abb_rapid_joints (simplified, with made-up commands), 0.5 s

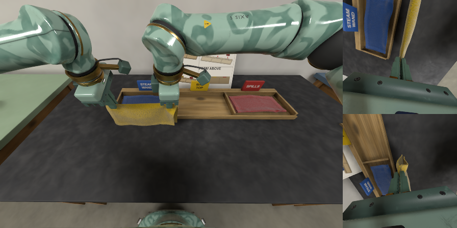R joints 120 13 -93 103 -117 104 -34, 461 8 180, 21 1 -98, -98 -3 -21, 4. L joints 113 50 -86 124 129 -115 23, 456 196 182, 23 1 -97, -97 -3 -23, 4. Torso joints 257. Base. Head 0 49. Camera 179 0 448, 66 0 -75, 0 -100 0
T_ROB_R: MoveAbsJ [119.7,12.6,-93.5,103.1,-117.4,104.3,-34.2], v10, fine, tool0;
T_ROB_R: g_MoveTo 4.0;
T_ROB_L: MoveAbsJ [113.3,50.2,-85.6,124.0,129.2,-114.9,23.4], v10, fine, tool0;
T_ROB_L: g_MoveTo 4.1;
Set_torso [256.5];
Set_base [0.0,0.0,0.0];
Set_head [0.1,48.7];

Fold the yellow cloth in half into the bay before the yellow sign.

T_ROB_R: MoveAbsJ [120.0,30.1,-97.7,105.9,-122.5,99.0,-45.4], v300, fine, tool0;
T_ROB_R: g_MoveTo 0.0;
T_ROB_L: MoveAbsJ [110.4,28.0,-85.4,106.3,116.9,-111.7,25.0], v300, fine, tool0;
T_ROB_L: g_MoveTo 0.0;
Set_torso [255.7];
Set_base [-0.2,0.0,0.0];
